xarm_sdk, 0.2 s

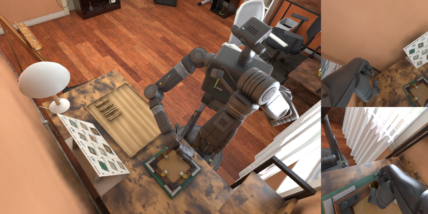R 394 -19 50, 0 0 -100, -35 94 0, 11, tips 17 28 106, 18 63 107, 6 44 73, -10 40 64, -21 39 58. L 581 35 621, 0 0 -100, -97 25 0, 6, tips 17 -32 106, 18 -62 108, 6 -43 74, -10 -41 66, -22 -39 59. Base. Camera 893 35 1145, -53 -27 -81, -56 82 8
right.set_servo_cartesian([393.6, -19.3, 49.9, 179.9, 0.1, -159.4])
right.set_gripper_position(94)
right.move_thumb(17.1, 27.7, 106.0)
right.move_index(17.8, 63.0, 107.2)
right.move_middle(6.5, 43.8, 72.8)
right.move_ring(-9.5, 40.1, 64.5)
right.move_little(-21.4, 39.4, 58.2)
left.set_servo_cartesian([580.9, 35.1, 620.8, 180.0, 0.2, -104.4])
left.set_gripper_position(51)
left.move_thumb(17.2, -32.0, 106.1)
left.move_index(17.7, -62.1, 108.4)
left.move_middle(6.5, -43.4, 74.3)
left.move_ring(-9.7, -40.6, 66.3)
left.move_little(-21.7, -38.6, 59.3)
base.move(0.0, 0.0, 0.0)

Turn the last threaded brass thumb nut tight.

right.set_servo_cartesian([393.7, -19.5, 49.9, 179.9, 0.1, -159.5])
right.set_gripper_position(0)
right.move_thumb(19.2, 45.2, 98.5)
right.move_index(20.9, 46.4, 97.7)
right.move_middle(6.5, 43.8, 69.8)
right.move_ring(-9.5, 40.1, 61.8)
right.move_little(-20.3, 39.3, 55.8)
left.set_servo_cartesian([581.0, 34.9, 620.7, 180.0, 0.2, -104.4])
left.set_gripper_position(49)
left.move_thumb(16.8, -32.0, 106.6)
left.move_index(17.4, -61.8, 108.3)
left.move_middle(6.5, -43.4, 74.5)
left.move_ring(-9.7, -40.6, 66.2)
left.move_little(-21.5, -38.6, 59.3)
